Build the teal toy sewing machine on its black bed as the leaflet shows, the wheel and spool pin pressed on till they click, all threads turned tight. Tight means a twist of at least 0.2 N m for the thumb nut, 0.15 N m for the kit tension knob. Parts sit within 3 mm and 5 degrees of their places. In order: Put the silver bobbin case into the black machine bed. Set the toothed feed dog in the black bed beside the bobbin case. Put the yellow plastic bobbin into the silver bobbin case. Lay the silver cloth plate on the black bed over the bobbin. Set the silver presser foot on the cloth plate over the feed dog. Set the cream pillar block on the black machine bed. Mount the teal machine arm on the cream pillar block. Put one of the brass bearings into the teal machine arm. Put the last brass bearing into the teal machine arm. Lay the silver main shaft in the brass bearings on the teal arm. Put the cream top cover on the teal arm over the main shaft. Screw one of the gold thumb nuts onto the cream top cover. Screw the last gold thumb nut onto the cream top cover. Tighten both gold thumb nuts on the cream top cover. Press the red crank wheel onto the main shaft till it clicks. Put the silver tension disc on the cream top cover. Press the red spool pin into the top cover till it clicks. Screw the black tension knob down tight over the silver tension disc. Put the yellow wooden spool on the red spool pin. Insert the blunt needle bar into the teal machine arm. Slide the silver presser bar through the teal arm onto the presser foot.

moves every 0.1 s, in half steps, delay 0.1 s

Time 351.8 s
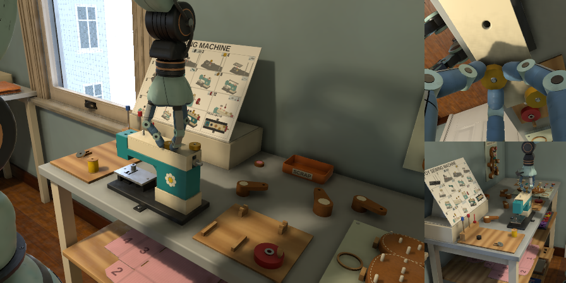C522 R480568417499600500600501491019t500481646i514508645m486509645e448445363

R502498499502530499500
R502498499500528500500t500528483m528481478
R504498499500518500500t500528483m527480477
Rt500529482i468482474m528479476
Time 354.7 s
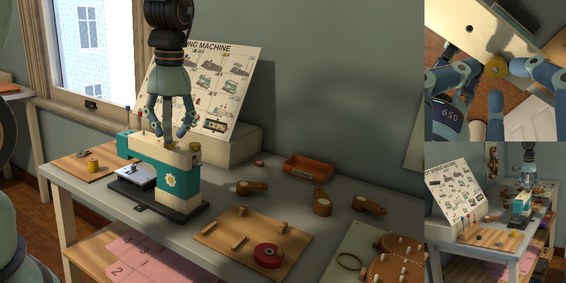C522 R479563417499600500588501453035t500474646i522512646m479513646e446444360

Rm499500500
R500502500
R500510500
R500518500
R500522500
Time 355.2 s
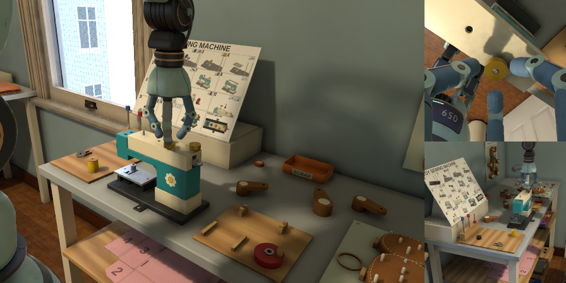C522 R479565417499600500588501453035t500474647i522513647m478513646e447444361

R500520500
R500512500
hold
hold
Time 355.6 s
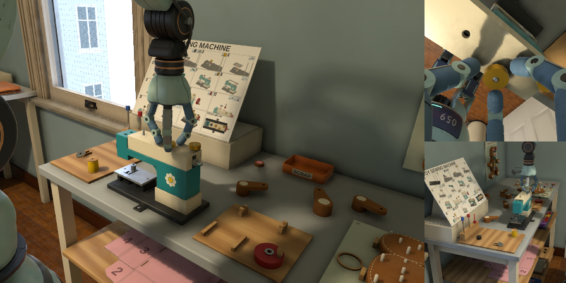C522 R479567417499600500588501453035t500474647i522513647m478513646e448445363

R500500500t500505500i495498500m504498500
R500502500
Rt500505500i495497500m504497500
R500502500t500505500i495497500m504497500
R502502499t500501500i499499500m501499500
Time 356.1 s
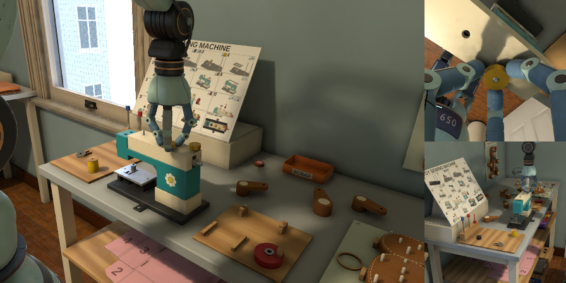C522 R479568417499600500588501453025t500480647i517510647m482510647e448445363

R504502499t500509496i487493493m512493494
R503502497500506500500t500518490i476486484m524487485
R503502497500512500500t500525485i470483477m530484478
R502500499500520500500t500527483i468482475m531483476
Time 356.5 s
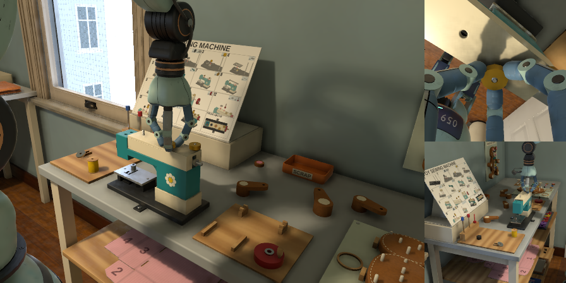C522 R480568417499600500586501449019t500482646i516508645m485509645e448445363

R502500499500526500500t500529481i466482472m532481473
R503500500500530500500t500530480i464481469m533480471
R504498499500528500500t500531478i461480466m535479469
R504498499500518500500t500532478i460480465
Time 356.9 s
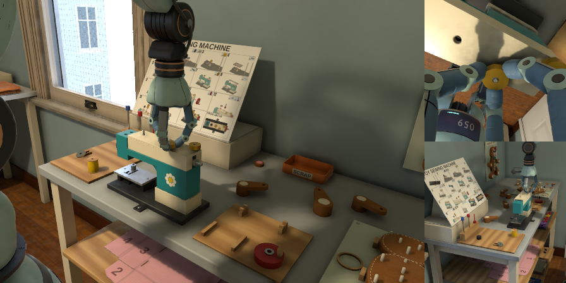C522 R479568417499600500574501433018t500482645i517507645m486507644e448445363

hold
Rt500532477i459481464m535481469
hold
R504498499500504500500
R504498499500514500500
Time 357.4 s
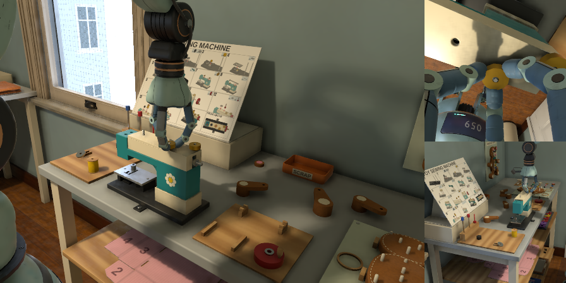C522 R479568417499600500572501431018t500483645i517507645m486507644e448445363

R504498499500522500500t500533476i458481462m536480467
R504498499499526498500
R504498499500526500500
R504498499500516500500
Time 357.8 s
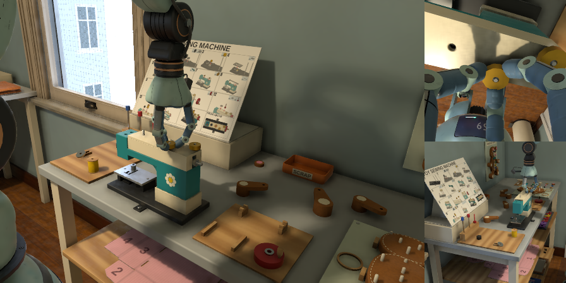C522 R479568417499600500559500420018t500483645i517507645m487508644e448445363

Rt500534476i457481461m536478466
hold
R506498498500502500500
R506498498500504500500t501533476
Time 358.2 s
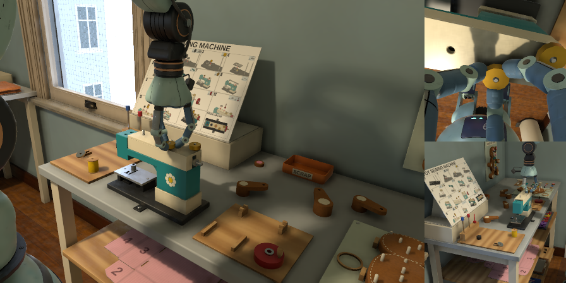C522 R479568417499600500558500418018t500483645i517507645m486507644e448445363

R504498499500512500500t501533476m535479467
R504498499500522500500
R504500499500526500500
R505500496500526500500
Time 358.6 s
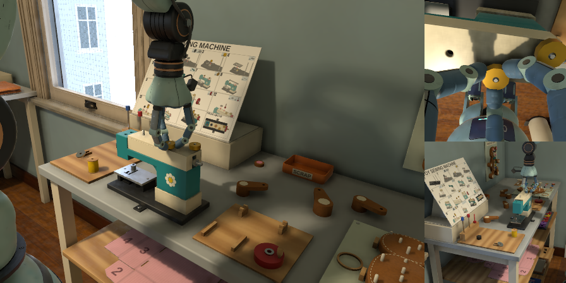C522 R479568417499600500547500412018t500483645i517506645m486507644e448445363

R505498496500516500500
R505498496500508500500
Rt501534475i456482460
hold
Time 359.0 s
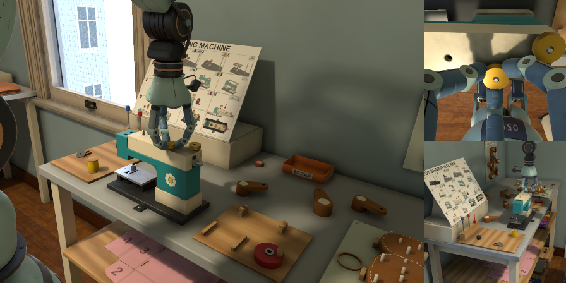C522 R479568417500600500541500409018t500483645i517506645m487507644e448445363

R506500498500504500500
R506500498500512500500
R505500496500522500500
R505500496498526501500
R505500496498526501500t501534475i455483460
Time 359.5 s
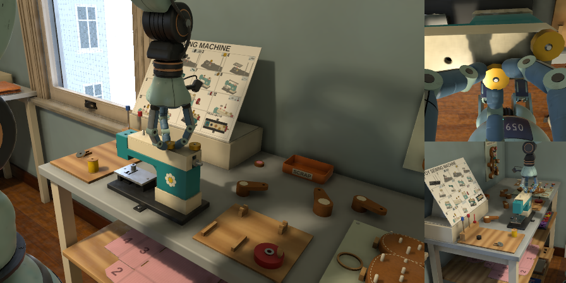C522 R479568417500600500532500405018t500483645i517506645m487507644e448445363

R505500496500518500500t501534475
Rt501534475
Rt501534475i455484460m534478468
Rt501534475
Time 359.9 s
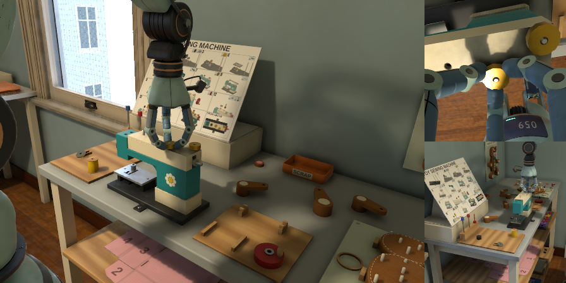C522 R479568417500600500523500403018t500483645i517506645m487508644e448445363

R505500496498504501500t502534475
R505500496498514501500t502534475
R503500495500522500500t502534475
R503500495500526500500t502534475
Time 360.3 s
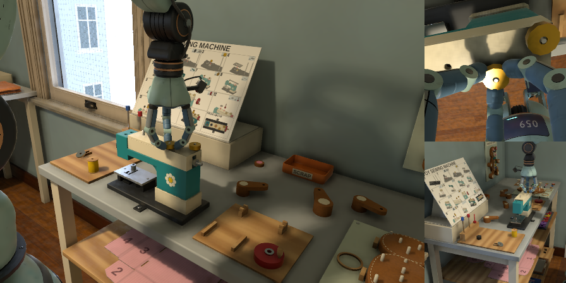C522 R479568417499600500518500402018t500483645i517507645m487507644e448445363

R503500495500528500500t502534475
Rt502534475
R503500495500508500500t502534475i455484460
Rt502534475
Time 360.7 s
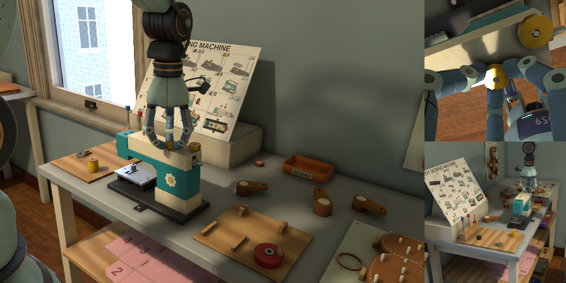C522 R479568417500600500505500400018t500483645i517506645m487507644e448445363

Rt502534475
Rt501527483i462484470m527482478
R503498497498496501500t500510495i485495493m510493494
R503496497498490501500t500499500i500501500m499500500
R503496500500492500500t500497500i502502500m498502500
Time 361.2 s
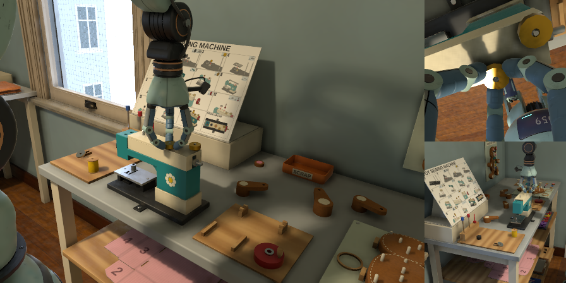C522 R479568417500600500508500400020t500482645i518507646m486508645e448445363

R503496500t500497500i503502500m497502500
R501492502
R501486502
R500484500
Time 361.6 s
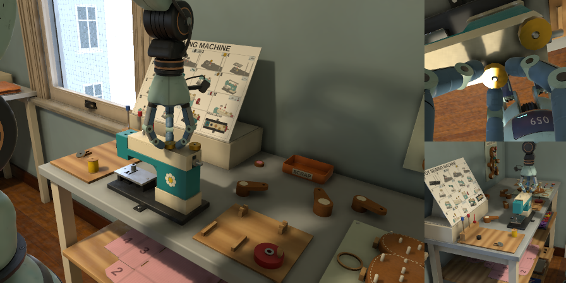C522 R480567417500600500510500401027t500478645i521509646m482510645e447445362

R500484500t500499500i501502500m498502500
R500486500t500498500i501503500m497502501
R500490500t500497501m496502502
R500494500i501502501m497502502
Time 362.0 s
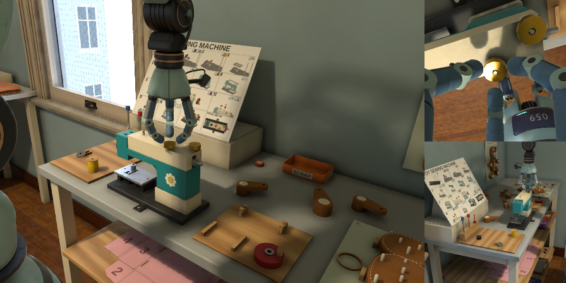C522 R480564417500600500510500401031t500477645i522511646m480511645e446444360

Rt500498501i501502501
Rm499501500
Ri500501500
R502498499500496500500
R512488498500482500500
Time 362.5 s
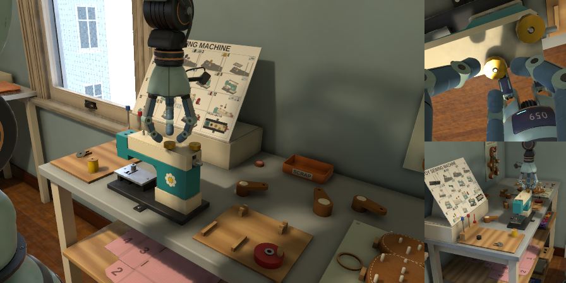C522 R480563417500600500510500401035t500474647i523513647m478513646e446444360

R526478499500466500500
R554482499500448500500
R571496498500440500500
R554516499500450500500
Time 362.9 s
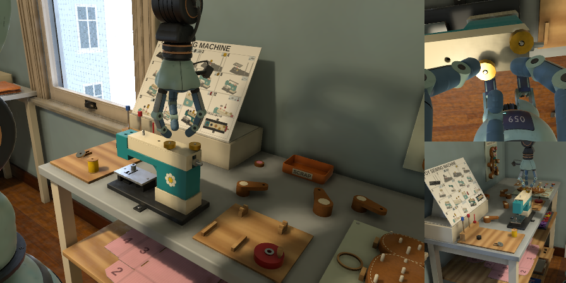C522 R488560417500600500539500408035t500474647i523513647m478513646e449445361

R527526501500464500500
R508518501500480500500
R500506500
hold
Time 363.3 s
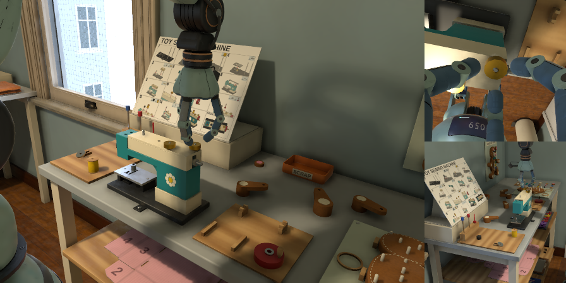C522 R493563417499600500559501419035t500474647i523513647m478513646e452446363

R500500500
R500502500
R500508500
R500516500
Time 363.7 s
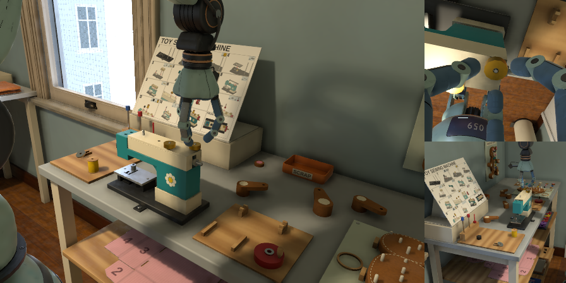C522 R493564417499600500559501419035t500474647i523513647m478513646e452446364

R501518502
R501516502
R500510500
hold
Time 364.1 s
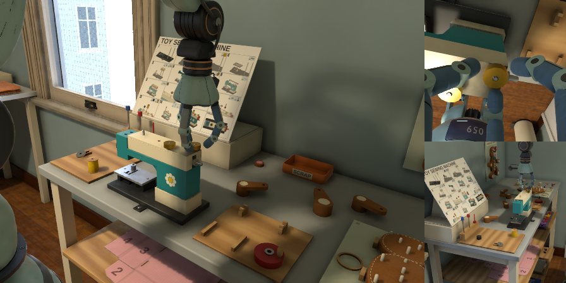C522 R494567417499600500559501419035t500474647i523513647m478513646e453447365

R500500500
hold
Rt500505500i495497500m504498500
hold
R500502500t500505500m504498500
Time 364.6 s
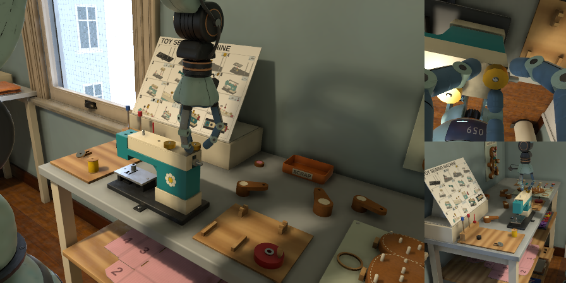C522 R494568417499600500559501419027t500479647i519511647m481511646e453447365

R500504500t500505500i495497500m504497500
Rt500502500i498499500m502499500
R502502499t500509496i487492493m512493494
R500502497t500520489i474485482m525485483
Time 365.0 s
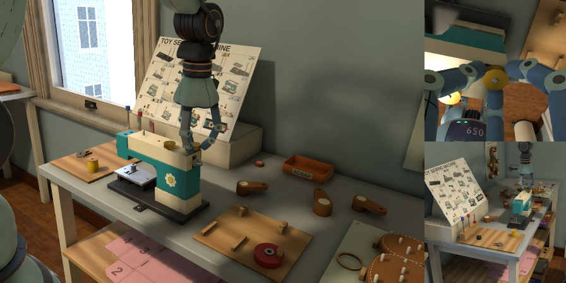C522 R494568417499600500559501419022t500481647i517509647m483510646e454448365

R502502496500506500500t500525485i469482476m530483477
R502500496500512500500t500521488i474485482m525485483
R502500496500518500500t500522487i473484481m525484482
R502500496500522500500t500526484i469482476m528482478
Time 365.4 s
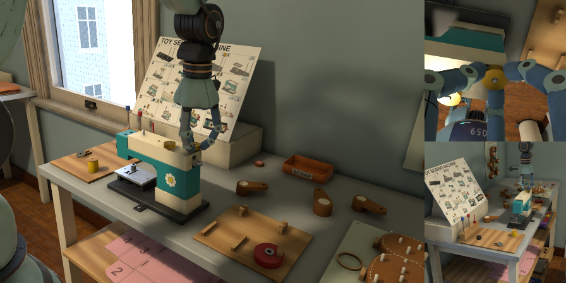C522 R494568416499600501552501415019t500482646i516508645m486510645e454448365

R502500496499524498500t500529481i465481472m531480474
R502500499499524498500t500530480i464482470m531478473
R503500497500524500500m529477473
R503498497500522500500i462483469
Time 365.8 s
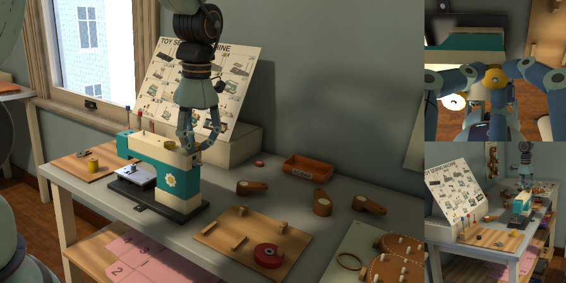C522 R493568416499600501538501407019t500482645i517506645m489511644e454448365

R503498497500516500500t500531479i461484468m528475472
Ri460484467m527474472
hold
Ri459485467m526473472
hold
R505498496t501532479m525471472
R506498495499504498500
R503498495499510498500
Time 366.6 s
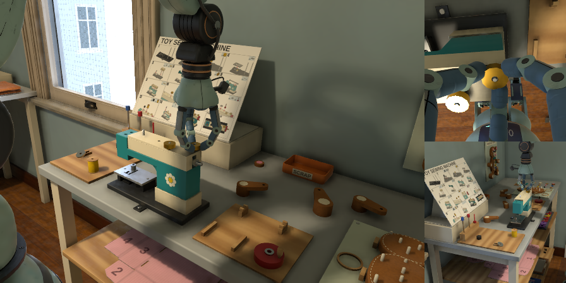C522 R493568416499600501532501405019t500481646i517505645m490511644e453447365

R503500495500518500500t501532478i459487467m525471472
R505500496498524501500t501532478i458487467m524470472
R505500496497524500500t501533478
R505500496499516498500t501534477i457487465m524469471
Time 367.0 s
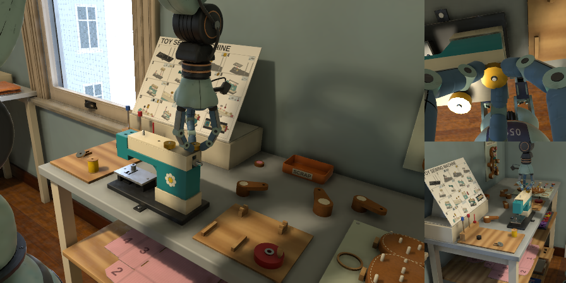C522 R493568416499600500521501402019t500481646i518505645m490511644e454447365

Rt501535476i456486463m525468469
Rt501535475m525467468
Rt501535475i455487462
Rt501528483i463486472m523473476
R504498499500498500500t500510496i486496494m509491495
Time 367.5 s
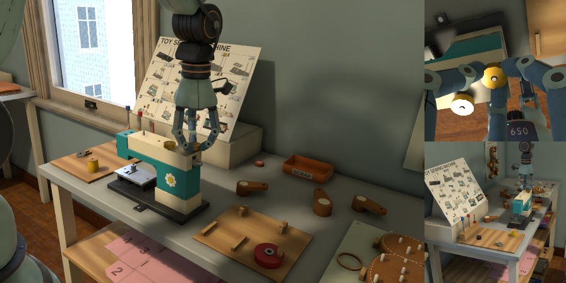C522 R493568416500600501518501402019t500481645i518504645m490511644e453447365

R504496502500490500500t500499500i501500500m499500500
R504496505t500497500i502502500m497501500
R502494506t500496500i503503500m496502500
R501490504m498501499
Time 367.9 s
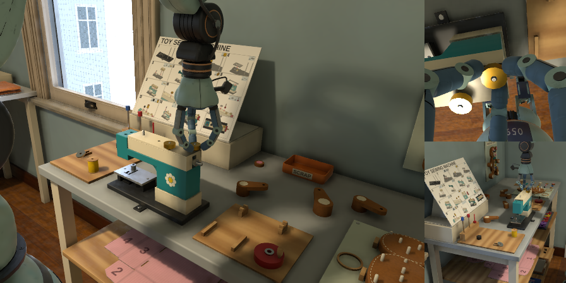C522 R494568416499600501523501403026t500477646i520506646m486514645e453447365

R500488503500500500500t500500499i502501500
R500486500t500501500m500499499
R500484500i501501500m499500500
R500486500t500499500i501503500m495500501
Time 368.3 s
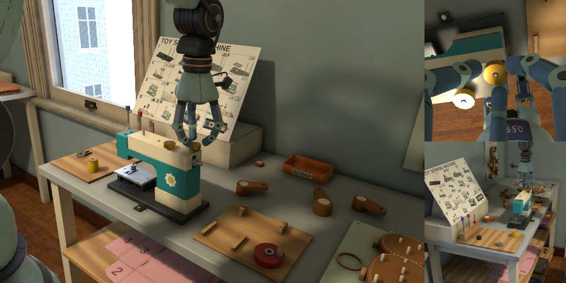C522 R494565417499600501523501403028t500477646i522507646m485513644e452447364

R500490500t500498501i501504501m494500502
R500494500i500504501m494500502
Ri500503501m496500501
Rt500499500
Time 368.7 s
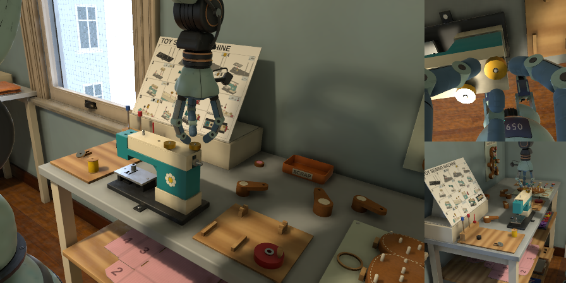C522 R494563417499600501523501403035t500474647i522512647m478513646e452446363

Ri500501500
R499496498500498500500t500494500i505503500m495502500
R502480496500486500500t500484500i514509500m485508500
R506466492500470500500
R523470475500448500500
